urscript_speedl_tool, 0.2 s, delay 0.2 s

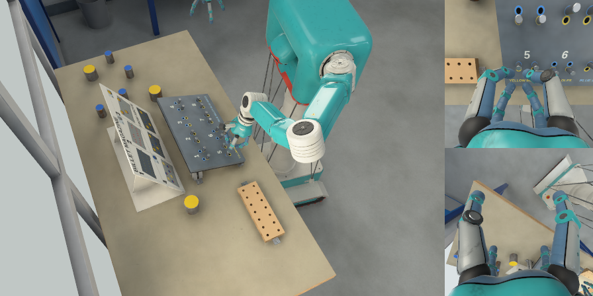R -64 1088 1428, 0 100 0, 26 0 -97, 126, tips 0 -73 123, 72 0 123, 0 72 123, -72 0 123. L 42 1175 776, -32 94 -15, -90 -25 37, 22, tips 0 18 123, 18 0 123, 0 -18 123, -18 0 123. Base. Camera 1303, 0 84 54, 100 0 0

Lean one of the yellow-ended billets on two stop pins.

speedl(in_tool([0.003, 0.000, -0.001, 0.00, 0.00, 0.00]), a=5) # right
rq_move(0) # right
set_thumb([0.000, 0.000, 0.000]) # right
set_index([0.000, 0.000, 0.000]) # right
set_middle([0.000, 0.000, 0.000]) # right
set_ring([0.000, 0.000, 0.000]) # right
speedl(in_tool([-0.001, -0.002, -0.002, 0.00, 0.00, 0.00]), a=5) # left
rq_move(210) # left
set_thumb([0.000, 0.000, 0.000]) # left
set_index([0.000, 0.000, 0.000]) # left
set_middle([0.000, 0.000, 0.000]) # left
set_ring([0.000, 0.000, 0.000]) # left
set_base([0.020, -0.002, 0.06])
